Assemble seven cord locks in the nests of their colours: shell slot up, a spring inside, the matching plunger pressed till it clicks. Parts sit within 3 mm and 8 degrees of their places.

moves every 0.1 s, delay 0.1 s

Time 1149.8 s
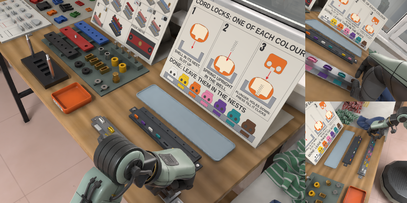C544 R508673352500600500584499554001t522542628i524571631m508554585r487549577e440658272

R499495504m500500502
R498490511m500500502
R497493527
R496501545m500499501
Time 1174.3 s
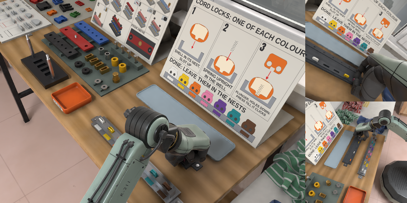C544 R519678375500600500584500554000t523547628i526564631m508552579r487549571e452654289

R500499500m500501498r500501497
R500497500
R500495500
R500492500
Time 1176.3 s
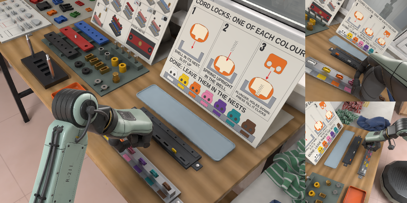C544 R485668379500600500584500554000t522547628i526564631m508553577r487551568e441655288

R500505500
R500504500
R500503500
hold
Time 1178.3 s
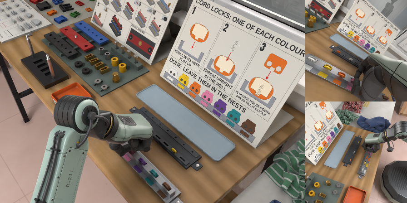C544 R485672379500600500584500554000t522548628i526565631m508554576r487551568e441656286

hold
R500504500
hold
hold
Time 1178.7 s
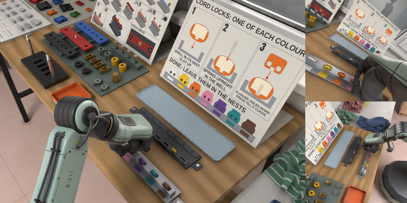C544 R485673379500600501584499554000t522548628i526565631m508554576r487551568e441656286

R500500500500500500500
hold
hold
R500501500
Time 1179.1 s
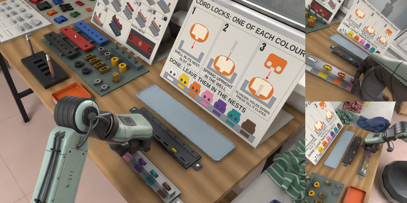C544 R485672379500600501584499554000t522548628i526564631m508554576r487551568e441656286

Rt502507496i501492496
Rt501503498i500497498
Rt500499500i500501500
hold
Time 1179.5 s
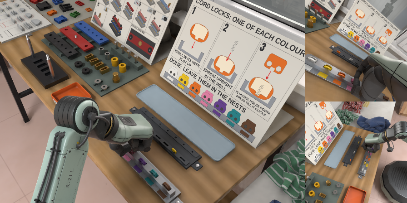C544 R485672379500600501584499554000t522547628i526564631m508554576r487551568e441656286

Rt500499500i500502500
Rt500498500
Rt500497500i500503500
Rt500495500i500503500
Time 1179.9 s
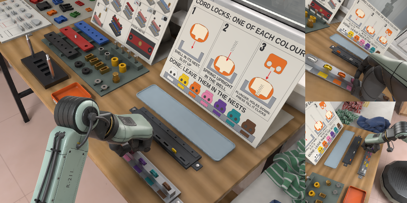C544 R485673379500600501584499554000t522546628i526566631m508554576r487551568e441656286

Ri499503500m500499503r500499502
Rt500499500i499502500m500498508r500498506
Rt500500501m500498509r500497508
Ri499501500m500499508r500498508
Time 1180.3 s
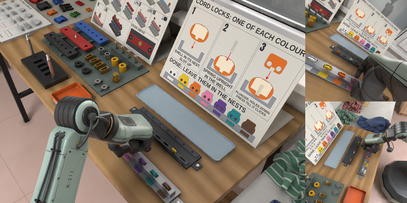C544 R485673379500600501584499554000t522542628i525570631m508552581r487550572e441656286

Rm500500506r500499506
Rm500500503
Rm500501502
R500499500
R500495503
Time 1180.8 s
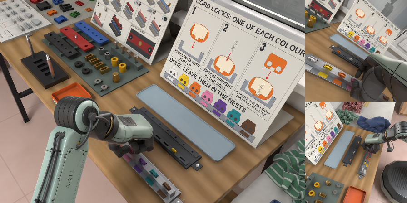C544 R485673379500600501584499554000t522542629i524571631m508552588r487548579e441656286

R500490507
R501493520499500500500
R502500536
R502504547
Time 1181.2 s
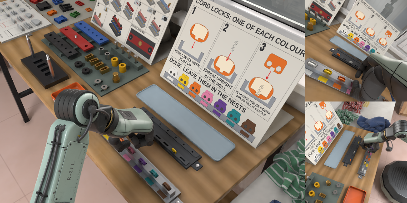C544 R485670382500600500584499554000t522542629i524571631m508552589r487548579e442655291

R502505550
R503504548
R502504544
R501506532
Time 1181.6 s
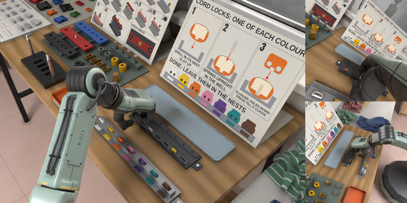C544 R486672404500600499584501554000t522542629i524571631m508553589r487548579e445648308

R501508519
R501506508
hold
hold
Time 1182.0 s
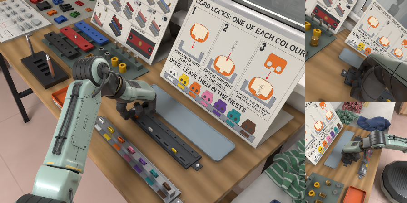C544 R486675414500600499584500554000t522542629i524571631m508553589r487548579e446645315

hold
R500506500
R500511500
R500508500
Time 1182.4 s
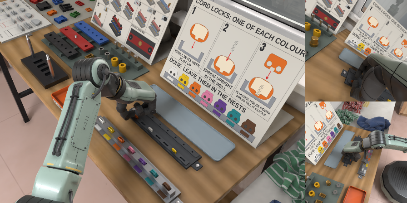C544 R486676414500600500584500554000t522542629i524571631m508553589r487548579e446645314

hold
hold
Rt500502500i500498500
Rt500505500i501495500
hold
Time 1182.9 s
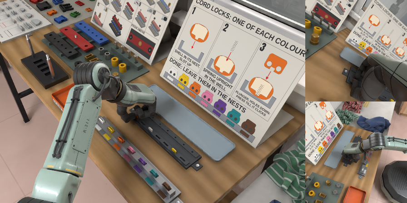C544 R486678414500600500584500554000t522543629i524570631m508553589r487548579e446645313

Rt500504500i501495500
Rt500504500i500496500
Rt500501499i500498499
R500501500t500502497i500497497m500500498r500501498
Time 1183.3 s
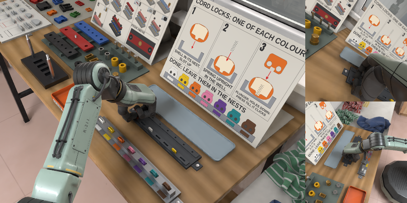C544 R486678414500600500584500554000t522548630i525565631m508553589r487548579e446645313

Rt501502497m500500497r500501497
Rt501505498i501495498m500500496r500500497
Rm500500496r500500497
Rt501506498i501495498m500500496r500500497
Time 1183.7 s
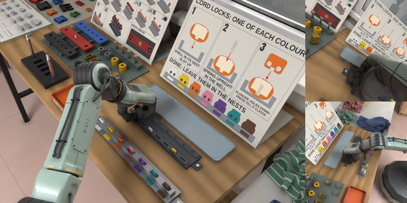C544 R486678414500600500584500554000t522547628i525565630m508553585r487549576e446645313

Rt501507497i501494497m500500497r500501497
Rm500500497r500501497
hold
Rt501508496i501492496m500500497r500501498
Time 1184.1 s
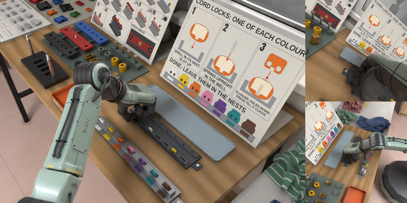C544 R486678414500600500584500554000t522547629i525565631m508553581r487550572e446645313

hold
Rt502510495i502491495m500501498r500501498
hold
Rm500501498r500501498
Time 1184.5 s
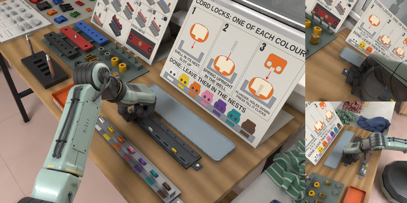C544 R486678414500600500584500554000t522547629i525564631m508553578r487551570e446645314

hold
hold
R500499500
R500498500
R500495500
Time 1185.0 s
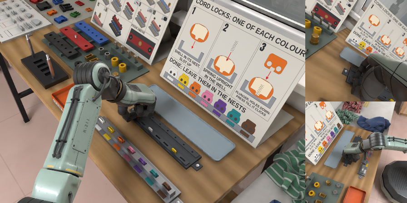C544 R486678414500600500584500554000t522548629i526564631m508554577r487552568e446645313

R500492500
R499488497
R497484491
R491485475
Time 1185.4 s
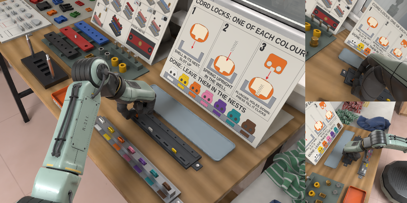C544 R486673413500600500584500554000t522548629i526564631m508554577r487552568e446645314

R485487460
R482488453
R483490455
R488497467
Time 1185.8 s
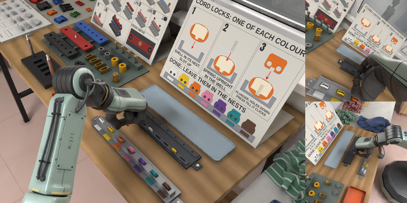C544 R480667396501600501584499554000t522548629i526564631m508554577r487552568e442651303

R493503480
R497503491
R499501497499500501500
hold
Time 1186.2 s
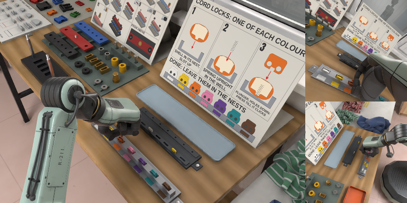C544 R477668388500600500584499554000t522548629i526564631m508554577r487552568e440654295

hold
R500503499
R499505499
R499505499
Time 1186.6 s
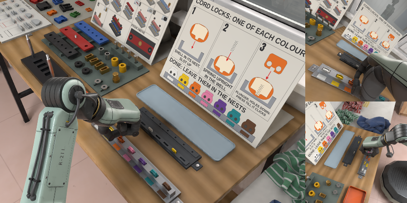C544 R477668388500600500584500554000t522548629i526564631m508554577r487552568e440654295

R500504500
R500504500
R500503500
hold
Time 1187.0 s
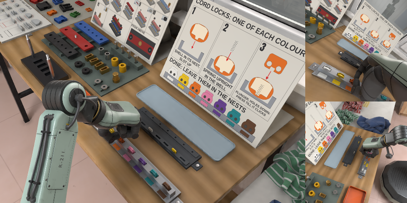C544 R477670388500600500584500554000t522548629i526565631m508554577r487552568e440654294

R501501501
R502502502
hold
R502502501
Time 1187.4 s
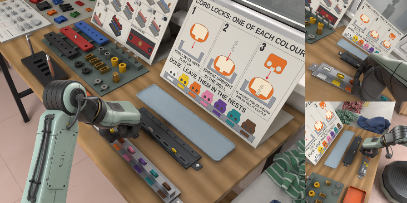C544 R477670388500600500584500554000t522548629i526565631m508554577r487552568e440654294

hold
R500500500
hold
R499500499
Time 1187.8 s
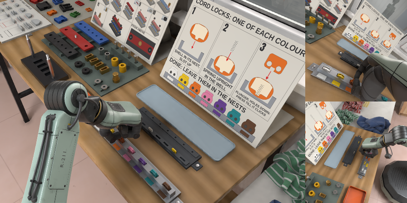C544 R477671389500600500584500554000t522548629i526565631m508554577r487552568e440654294

hold
R499500499
Ri502490494m500500499r500500499
hold
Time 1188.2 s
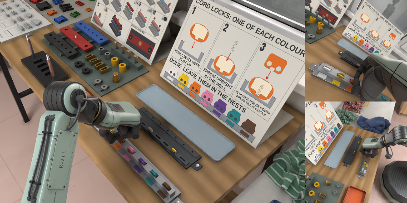C544 R477671388500600500584500554000t522548629i526565631m508554577r487552568e440654294

hold
R500502500
R500504500
R500505500
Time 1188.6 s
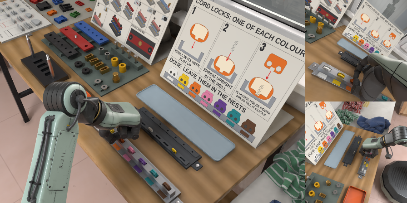C544 R477671388500600500584500554000t523548629i529564631m508554576r487552568e440654293

R499505499
R499505500
R500505500
hold
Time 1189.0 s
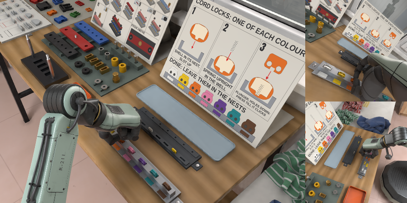C544 R477672388500600500584500554000t522548629i529564631m508554576r487552568e440654293

hold
R500500500500500500500
hold
hold
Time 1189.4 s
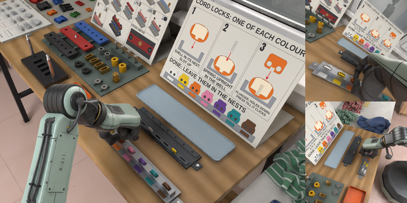C544 R477672388500600501584500554000t522548629i529564631m508554576r487552568e440654293

hold
Rt502508496
Rt501503499i499496498
Rt500499500i500501500
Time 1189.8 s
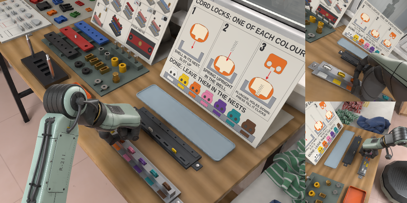C544 R477672388500600500584500554000t523548629i529564631m508554576r487552568e440654293

hold
Rt500499500
Rt500498500i500502500
Rt500497500i500504500m500500501r500499501
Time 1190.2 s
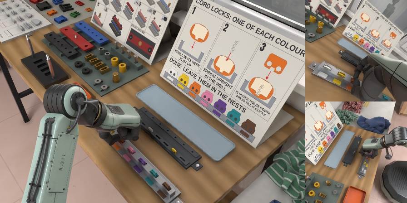C544 R477672388500600500584500554000t522547629i529565631m508554576r487552568e440654293

Rt500496500i499505500m500499503r500499503
Ri498504500m500498508r500499506
Ri498502500m500498509r500498508
Ri498501500m500500507r500498507
